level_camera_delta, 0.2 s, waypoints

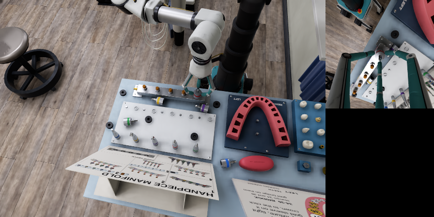R 84 802 482, 0 100 0, -16 0 -99, 36, tips 0 -24 199, 21 13 200, -21 12 199. Base. Camera 868, -7 89 45, 100 8 0

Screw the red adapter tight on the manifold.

R499500500500434500501t500500500i500500500m499500500 B500500500
